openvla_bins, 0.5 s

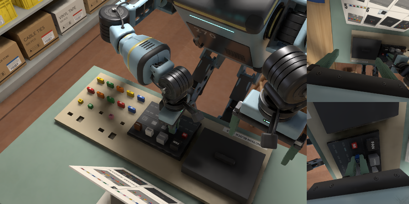R 66 83 918, 3 65 76, -52 66 -54, 12. L 227 90 613, 3 64 77, -79 -46 41, 110. Camera 819, -3 -64 -76

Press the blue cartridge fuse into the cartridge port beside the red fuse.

129 136 138 128 128 128 0 128 128 128 128 128 128 255
